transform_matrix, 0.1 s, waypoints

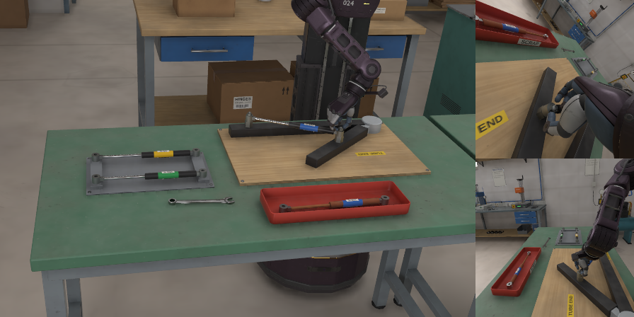R 521 -107 66, 0 0 -100, 54 -84 0, 12, tips 14 22 90, 14 57 91, 6 37 62, -9 34 55, -18 33 50. Base. Camera 2119 -576 843, -87 9 -48, 7 100 6
matrix: 0.843 0.538 -0.001 0.521 0.538 -0.843 -0.004 -0.107 -0.003 0.003 -1.000 0.066; gripper: 0.012; thumb: 0.014 0.022 0.090; index: 0.014 0.057 0.091; middle: 0.006 0.037 0.062; ring: -0.009 0.034 0.055; little: -0.018 0.033 0.050
base: 0.000 0.000 0.000

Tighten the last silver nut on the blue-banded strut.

matrix: 0.551 0.834 0.000 0.522 0.834 -0.551 -0.003 -0.108 -0.003 0.002 -1.000 0.066; gripper: 0.013; thumb: 0.013 0.021 0.091; index: 0.014 0.058 0.091; middle: 0.006 0.036 0.061
base: 0.000 0.000 0.001
